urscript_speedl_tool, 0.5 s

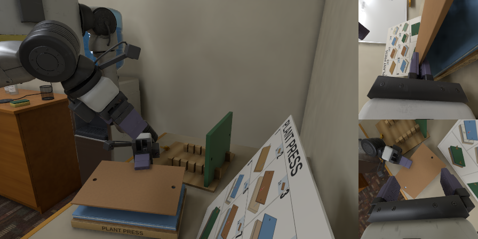R -113 147 429, 45 78 43, 67 2 -74, 94. L -95 309 521, 12 14 -98, 3 99 14, 4. Base. Camera 392, 0 32 95, 100 0 0

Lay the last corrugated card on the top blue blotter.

speedl(in_tool([0.000, 0.000, 0.000, 0.00, 0.00, 0.00]), a=5) # right
rq_move(0) # right
speedl(in_tool([0.001, 0.036, 0.004, 0.00, 0.00, 0.00]), a=5) # left
rq_move(254) # left
set_base([0.000, 0.000, 0.000])
